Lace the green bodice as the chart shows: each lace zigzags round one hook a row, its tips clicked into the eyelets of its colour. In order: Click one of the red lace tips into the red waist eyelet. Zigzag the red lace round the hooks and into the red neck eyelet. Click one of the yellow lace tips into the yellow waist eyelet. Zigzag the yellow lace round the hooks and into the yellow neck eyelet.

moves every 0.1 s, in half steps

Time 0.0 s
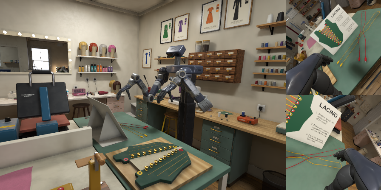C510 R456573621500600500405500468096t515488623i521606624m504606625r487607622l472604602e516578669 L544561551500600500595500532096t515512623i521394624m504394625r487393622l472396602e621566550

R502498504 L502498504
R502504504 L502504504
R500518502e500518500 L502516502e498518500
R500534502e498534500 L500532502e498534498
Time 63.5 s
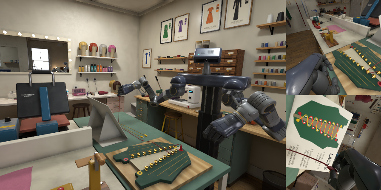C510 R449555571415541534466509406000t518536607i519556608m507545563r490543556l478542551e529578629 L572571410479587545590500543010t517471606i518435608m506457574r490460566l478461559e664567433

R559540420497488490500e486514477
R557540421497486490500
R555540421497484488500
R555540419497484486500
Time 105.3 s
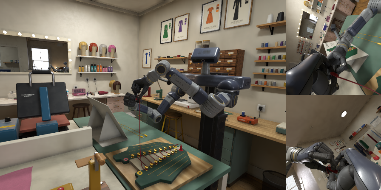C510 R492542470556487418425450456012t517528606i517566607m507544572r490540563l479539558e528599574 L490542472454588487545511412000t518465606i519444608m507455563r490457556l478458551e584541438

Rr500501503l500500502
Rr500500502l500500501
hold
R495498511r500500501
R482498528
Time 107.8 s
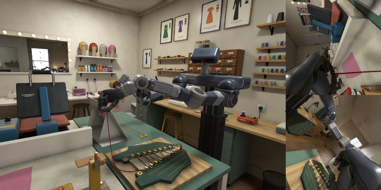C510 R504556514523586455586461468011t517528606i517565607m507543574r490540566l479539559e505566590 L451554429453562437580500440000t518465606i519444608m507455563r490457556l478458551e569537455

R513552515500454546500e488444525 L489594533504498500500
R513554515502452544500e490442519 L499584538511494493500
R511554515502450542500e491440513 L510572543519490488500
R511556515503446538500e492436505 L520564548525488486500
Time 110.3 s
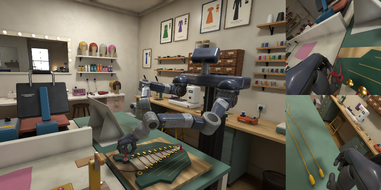C510 R509607528500600500533500595011t517528606i517565607m507543574r490540566l479539559e503534573 L480610437494600501598506483000t518465606i519444608m507455563r490457556l478458551e584566442

R502544500500504502500 L500514500498500504500
R502558498500506500500e499536490 L502518500
R502564500500506500500e501532486 L502516500
R502554500 L502514502
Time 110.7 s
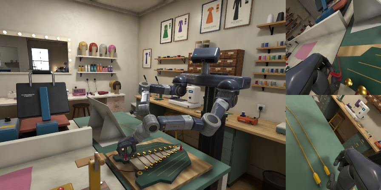C510 R509619528500600500536500593011t517528606i517565607m507543574r490540566l479539559e503541571 L479613436492600501598508483000t518465606i519444608m507455563r490457556l478458551e585567443

R500540500 L504518504
R500532500 L502520504
R500526502 L502524504
R500514502 L505528506
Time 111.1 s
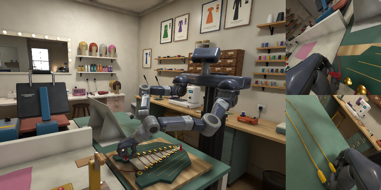C510 R509626528500600500537500593011t517528606i518565607m507543574r490540566l479539559e503546569 L479614436491600501598509483001t518465606i519444608m507455563r490457556l478458551e585568443

L505534506
Ri500501501
hold
hold
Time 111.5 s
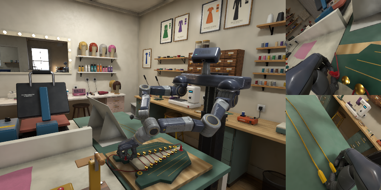C510 R509626528499600500537500593011t517529606i518565607m507543574r490540566l479539559e503546569 L480616436491600501598509483000t517465605i519444608m507455563r490457556l478458551e585569444

Ri500501502
Rt500504501i500497502 Lt502484491i503516489
Ri500496501 L500512502500500500500t501494497i501506497
Rt500504500i500496501 L500506502t500501500i500499500
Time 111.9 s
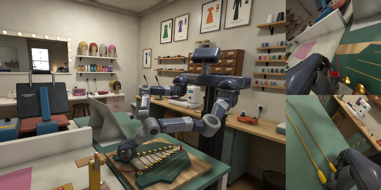C510 R510626528499600501537500593007t517531606i518563607m507543574r490540566l479539559e503546570 L480616436491600501598509483000t517465605i519444608m507455563r490457556l478458551e585569444

Rt500503500i500495501 L500502502t500502500i499498500
R500506500 L500500500500500500500t500504500i499497500
Ri500496501 Lt500505500i499496500
Rt501499500i500500501 L502496502t500507502i499493500m500501505r500502504l500501504
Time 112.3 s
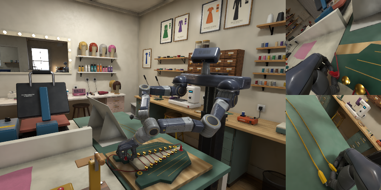C510 R509626528500600501537499593004t517533606i518560607m507543574r490540566l479539559e503546570 L479616436491600501598509483007t517470605i518440608m507455563r490457556l478458551e585570443

Rt501506497i501493497m500500499r500500499l500500499 L502496502t500503501m500501506l500501503
Rt502514492i503486492m500500497r500500497l501500497 Lm500500506r500502507l501502506
Rt503520488i504481488 Lt500499500m500500506l500500503
Rt502517490i503484491m500500497r500500497 Lm500500505r500500504l500500503
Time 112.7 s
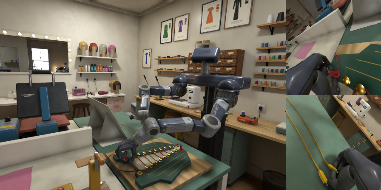C510 R509627528500600501537500593000t518536604i519557605m507543572r490540564l479539557e503546570 L479616436491600501598509483012t517472606i517435608m507456570r490460562l478460556e585570443

Rt502515493i503485493m500500497r500500497l500500498 Lm500501504r500500502l500500502
Rt502516492i503484492m500500497l500500498 Lr500500502
R502500500m500500497r500500497l500500498 L502494502r500500502
R504482500t503517490i504483490m500500497r500500497l501501498 L502476502l500500501
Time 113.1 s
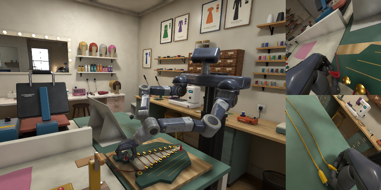C510 R509626528499600500537500593000t517537605i519557606m507543568r490540561l479539555e503545570 L479616436491600501598509483011t517472606i517435608m507457574r490459565l478460558e585569443

R504458498498504498500e498476504 L502454502e496492500
R506444495498518496500t503520488i504480487m500500497r500501498l500501498 L502440502e495470490
R511444493495534494500 L507434505
R515444489493548491500 L520430516496502500500l501501501
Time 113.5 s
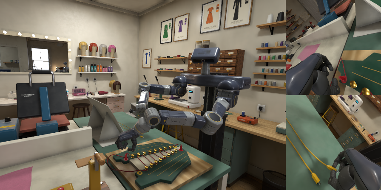C510 R511614526503600497553501585000t517537606i519557608m507543565r490541558l479541552e503541573 L480602437491600500598509483011t517472606i517435608m507457574r490459566l478460559e586564440

R516442482495558488500t503521487i504480485m500501498r499501498l500501499 L535434535494506503500
R516442480499562486500e498494522 L551442552490508503500
R516442482500562482500e498492524 L564450562488508503500
R516440482504562480500m500501499r500502499e498498520 L570452568486510501500
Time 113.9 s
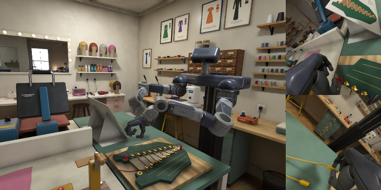C510 R514601521512599493586493551000t517537606i519557608m507544563r490542556l478541551e502539579 L492590448488599493597510476011t517472606i517435608m507457574r490459566l479461560e595563434

R516442482508560477500e500500522 L571452570486510501500
R512444483510558475500e500502520 L569452570486510501500e530482479
R511446485512556473500e498508524 L569452570486510501500e521476484
R511448485513554471500e500510524 L569450570486510501500e517476486
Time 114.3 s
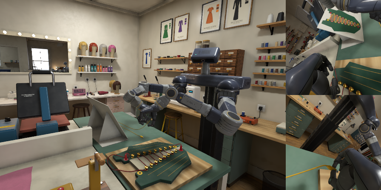C510 R518589517528596493596472509000t517537606i519557608m507545562r490543556l478541551e502539585 L507579463485597482594509468011t517472606i517435608m507457574r490459566l479461560e602560429

R511452487515552467500e500524524 L571452570488510501500e509472489
R511450485517550464500e500548526 L570452568486510503500e501466494
R511450487519548462500e505568528 L568452568486510503500e492462499
R511454489520546458500e509576527 L564454566484512501500e484458501
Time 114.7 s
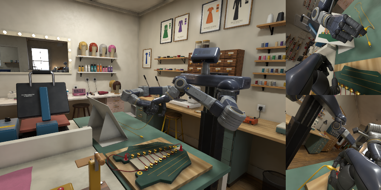C510 R520579514548587491583452474000t517537606i519557608m507545562r490543556l478541551e502548592 L520570475481595474592508461011t517472606i517435608m507457574r490459566l479461560e603553427

R509458489520544456500e514580525 L558458569482512502500e474452504
R509466489520540454500e520586520 L537474577482512504500e457454518
R509474489520536452500e528590518 L514490583486512503500e440462530
R509482487520534450500e535596513 L492506569488510501500
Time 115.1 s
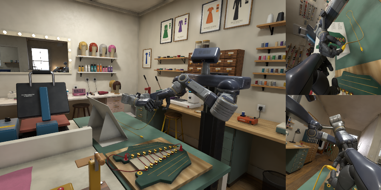C510 R523570511575565484545433441000t517537606i519557608m507545562r490543556l478541551e507567597 L527564493475590464587504451011t517472606i517435608m507457574r490459566l479461560e595543430

R511490487519534448500e547600512 L480514550490506501500
R512498483517532446500t504520487i505480483e559606505 L487512529494506501500
R518506472517526444500t503522485i504481483e562594496 L500510524
R519520466519522442500e560574499 Li499495501
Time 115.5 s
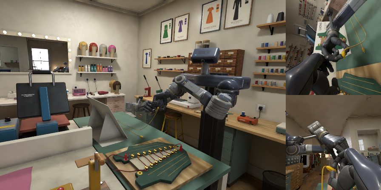C510 R526569509590531470500429429000t517535607i520554609m507545562r490543556l478541551e521591600 L523566494475589461588504453009t517472606i518439607m507457574r490459566l479461560e590543433

R517532464521520442500e561558505 Li499494501
R513538469521514442500e568558496 Li499494501
R510540473517510442500e573558487
R508534477514508453500 Li500498499
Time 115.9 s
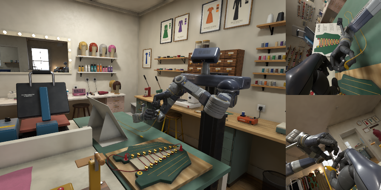C510 R528575503591494459463444426000t517536606i519555609m507545562r490543556l478541551e539606600 L524566498475589461587503451012t517472606i517433608m507457574r490459566l479461560e589542434

R511520487509502469500t504524485i505479483 Li500500499
R508510495507500485500 Li500502499
hold
Li500502500
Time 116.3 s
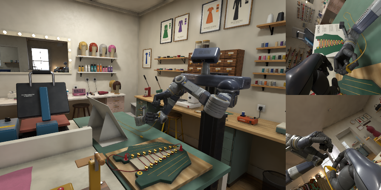C510 R529577502590487458457451424000t517536606i518556609m507545562r490543556l478541551e544609600 L524566498474588461586503449011t517472606i517434607m507457574r490459566l479461560e588541435

R504498500
hold
hold
hold
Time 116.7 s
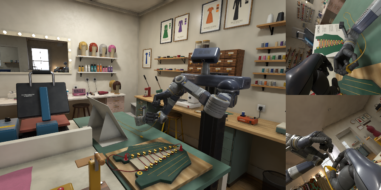C510 R529577502590487458457451424000t517536606i518556609m507545562r490543556l478541551e544609600 L524566498474588461586503449011t517472606i517435608m507457574r490459566l479461560e588542435

hold
hold
hold
hold
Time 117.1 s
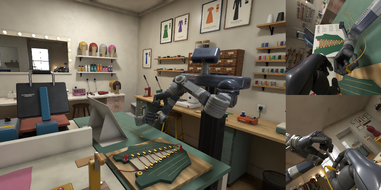C510 R529577502590487458457451424000t517536606i518556609m507545562r490543556l478541551e544609600 L524566498474588461586503449011t517472606i517435608m507457574r490459566l479461560e588542435

hold
hold
L509512513496498500500
L516524525492498501500
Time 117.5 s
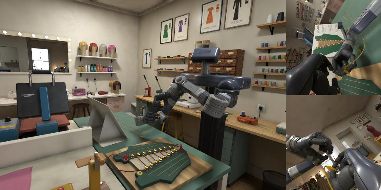C510 R529577502590487458457451424000t517536606i518556609m507545562r490543556l478541551e544609600 L525568499474587459586502450011t517472606i517435608m507457574r490459566l479461560e587541435

L516528527492498501500
L514526523
L511524513498500500500
L507524505
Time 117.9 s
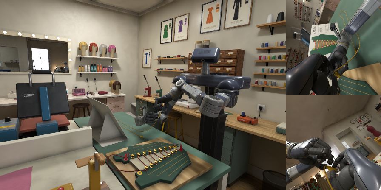C510 R529577502590487458457451424000t517536606i518556609m507545562r490543556l478541551e544609600 L528574503474586456587500450011t517472606i517435608m507457574r490459566l479461560e584542438

L502520498
L499516494
L499508494
hold
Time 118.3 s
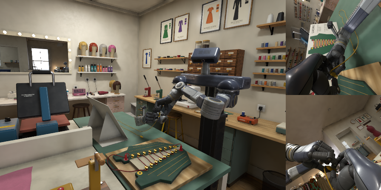C510 R529577502590487458457451424000t517536606i518556609m507545562r490543556l478541551e544609600 L527577502474586456587500450011t517472606i517435608m507457574r490459566l479461560e585545438

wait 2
L502500502
Lt500496500i500505500
hold
Lt500496500i500505500
Li500505500
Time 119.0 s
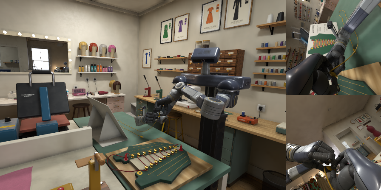C510 R529577502590487458457451424000t517536606i518556609m507545562r490543556l478541551e544609600 L527577502474586456587500450005t517468606i518439608m507457574r490459566l479461560e585545438

Lt500498500i500505500
Lt500498500i500505500
Lt500499500i500501500
Lt501493496i502508495m500500499r500500499l500500499
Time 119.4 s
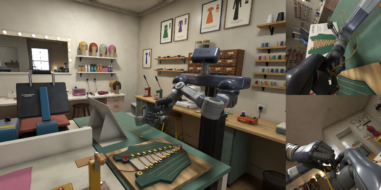C510 R529577502590487458457451424000t517536606i518556609m507545562r490543556l478541551e544609600 L527577502474586456587501450002t517467607i518442609m507457574r490459566l479461560e585545438

Lt502485491i503515489m500500497r500500497l500500497
Lt503479486i505520484l501500497
Lt503481488i504519486m500500497r500500497
Lt503479487i504521485m500500497r500500497l501499497
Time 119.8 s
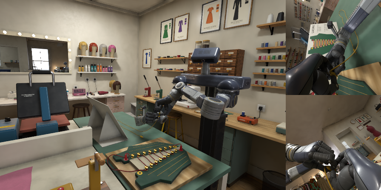C510 R529577502590487458457451424000t517536607i518556609m507545562r490543556l478541551e544609600 L527577502474586456587501450000t517465606i519443608m507457570r490460563l479461557e585545438

Lm500500497
Lm500500497r500500497
L502500500m500500497r500500497l500500498
hold
Lt503479486m500500497r500499497l500500498
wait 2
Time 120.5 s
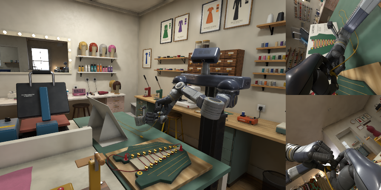C510 R529577502590487458457451424000t517536607i518556609m507545562r490543556l478541551e544609600 L527577502474586456587501450000t517465606i519444608m507457564r490459557l479460552e585545438

Lm500499499r499499499l500499499
hold
Rt503517490i504485488m500499503r500499502l500500501
Rt502504497i501498495m500498507r500499504l501498503
Rt501493500i499508498m499500508r500497507l501498507
Rt501491501i499510499m499500509r500498507 Lm500499499r500499499l500499499
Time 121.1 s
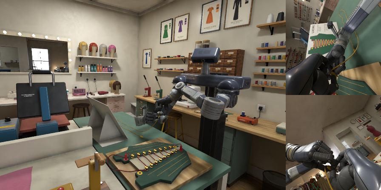C510 R529577502590487458457451424000t517536606i518558607m507544568r490541560l479540555e544609600 L527577502474586456587501450000t517464606i519444608m507456563r490458556l478459551e585545438

Rt501490502i499510500r500499505
Rt500496500i499504500r500500502l500500502
Rr500500502
hold
Rt500501500i500499500
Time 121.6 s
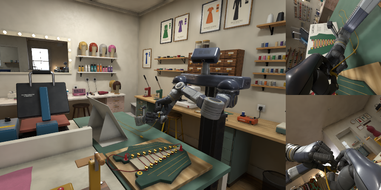C510 R529577502590487458457451424012t518528606i517566608m506544574r490540566l479539559e544609600 L527577502474586456587500450000t517464606i519444608m507455562r490457556l478458550e585545437

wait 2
R498500504
R485498515
R467496531
R453492555
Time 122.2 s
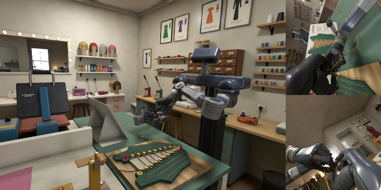C510 R525576506590487458457451424012t518529606i517566608m506544574r490540566l479539559e543608601 L527577502474586456587501450000t517464606i519444608m507455562r490457556l478458550e585545437

R446488569498500502500e478480524
R453498556497496516500
R467512535499490532500 L504500498500498500500
R481512516496486547500 L513510487506496499500
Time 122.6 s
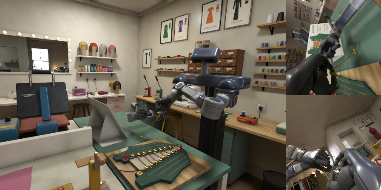C510 R515577518592498461466445424012t518529606i517566608m506544574r490540566l479539559e535602604 L527577502474586456587500451000t517464606i519444608m507455562r490457556l478458550e585545437

R490506503495482557500 L524522472514492497500
R496504498493478561500e426440477 L532534457520486494500e561540460
R498506498489474559500 L540542450526484494500e582548454
R498510500487472557500 L543544448528484493500
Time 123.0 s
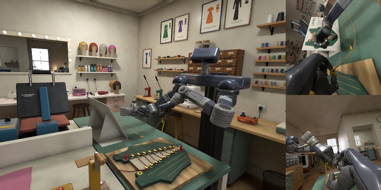C510 R513580519591532472500435424012t518529606i517566608m506544574r490540566l479539559e520590600 L532583496480591465590503457000t517464606i519444608m507455562r490457556l478458550e597553430

R496512500485470556500 L543544446528484493500
R496514500485468556500e454442460 L543546448526482494500
R496518500485464554500e462442461 L541546448526482494500
R494520503484462550500e466446461 L541546448528484493500
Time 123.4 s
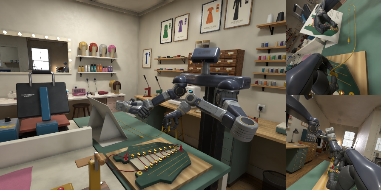C510 R510585519572569488550438440012t518529606i517566608m506544574r490540566l479539559e511579592 L543595483489598485596506472000t517464606i519444608m507455562r490457556l478458550e622567425

R496522500482460548500e465432471 L540544450526484494500
R496522500482456544500e464412477 L531540463520486494500
R494522505482452542500e470408475 L522536474514490497500
R492524505482450540500e479416472 L513538485508496497500
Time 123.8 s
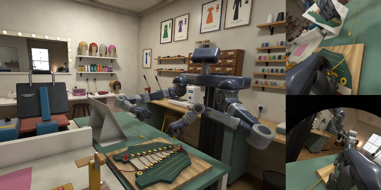C510 R508591520547588498584455471012t518529606i517566608m506544574r490540566l479539559e504562586 L550604475493600500598507483000t517464606i519444608m507455562r490457556l478458550e642576429

R492526505483450538500e487430471 L508536495
R494526505485448535500e493448468 L504522500
R494526505487444531500e499460468
R492526505489442529500e499464462
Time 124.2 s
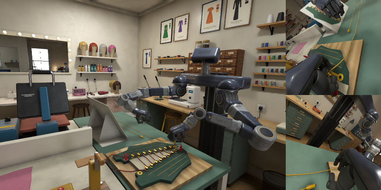C510 R505598521522598500597478512012t518529606i517566608m506544574r490540566l479539559e502549580 L550610474494600501598506483000t517464606i519444608m507455562r490457556l478458550e645578430

R492528505490442527500e501460466
R492528505492444523500e501468468
R492526505496448518500e503480470
R494522505497458514500
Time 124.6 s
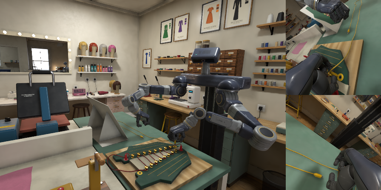C510 R502604521504600500585496553012t518529606i517566608m506544574r490540566l479539559e503542574 L550609474494600501598506483000t517464606i519444608m507455562r490457556l478458550e645578430

R496514504499468510500
R498506502500482504500
R500502502
hold
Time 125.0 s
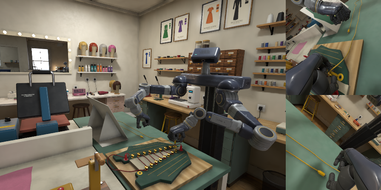C510 R501606521500600500576500565012t518529606i517566608m506544574r490540566l479539559e503542572 L550609474494600501598506484000t517464606i519444608m507455562r490457556l478458550e645578430

hold
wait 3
R500500504
hold
hold
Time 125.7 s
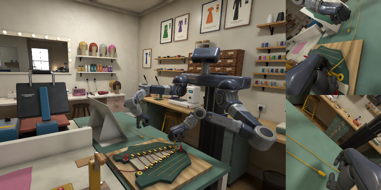C510 R501607522500600500576500565012t518529606i517566608m506544574r490540566l479539559e503542572 L550609474494600501598506484000t517464606i519444608m507455562r490457556l478458550e645578430

hold
R502520502 L502506504497500506500
R502544502 L502514504495500511500
R502560502e503528492 L500514504495500509500
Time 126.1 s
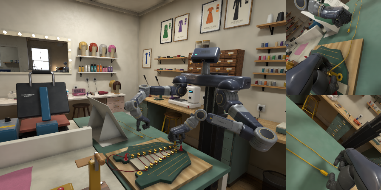C510 R501613522501600500576499565012t518529606i517566608m506544574r490540566l479539559e503545572 L550611474490599499598510483000t517464606i519444608m507455562r490457556l478458550e647580432

R502564502e503528488 L500514504
R500554502e503526490 L502516504e507506505
R500540502 L502516502
R500530502 L502518502
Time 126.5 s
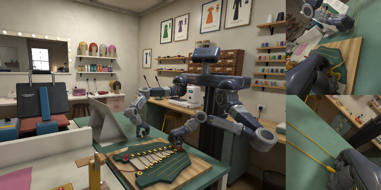C510 R501624522501600500576499565012t518529606i517566608m506544574r490540566l479539559e504551570 L550614475488599498598511483001t517465606i519444608m507455562r490457556l478458550e649582433

R500526502 L502522504500500500500
R500514500 L502526504t504479487
L502528504
Rt500501500i500498500 L502522504
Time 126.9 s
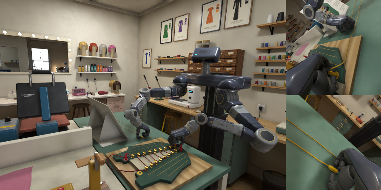C510 R501626522500600500576500565011t518529606i517566607m506544574r490540566l479539559e504552569 L550616475487599497598512483001t517465605i519443608m507455562r490457556l478458550e650583435

Rt500505499i501495499m500500497r500500497l500500498
Rt500508497i501492497
Ri501493498m500500497r500500497l501500497
Rt501507498i501494498m500500497r500500497 Lt503484491i504517490
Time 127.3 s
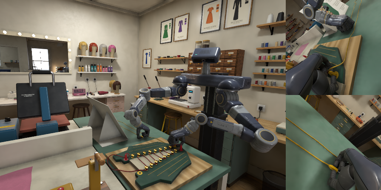C510 R501627522500600500576499565002t518535603i519560604m506544571r490540563l479539557e504553569 L550616475487599498598512483001t517465605i519443608m507455562r490457556l478458550e650584435

R500502502t502511496i502490496m500500497r500500497l501501498 L502510504t501494497i501506497
Rt502516492i503485493m500500497r500500497l500500498 L502506502500500500500t500501500i500499500
Rt502514493i503486494m500500497r500500497l500500498 L502502502t500503500i500498500
Rt501513494i502486494m500500497l500500498 L500498502t500504501i500497500
